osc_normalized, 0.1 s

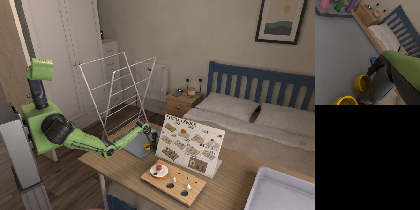R 694 -98 33, 9 -20 -97, 90 45 -1, 24, tips 15 19 124, 15 72 125, 7 44 70, -10 40 62. Base. Camera -125 -1170 995, 57 70 -44, 77 -64 -2

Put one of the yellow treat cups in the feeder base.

[0.000, 0.000, 0.000, 0.000, 0.000, 0.000, 0.81, 0.000, 0.000, 0.000, 0.000, 0.000, 0.000, 0.000, 0.000, 0.000, 0.000, 0.000, -0.010, 0.000, 0.000, 0.000]
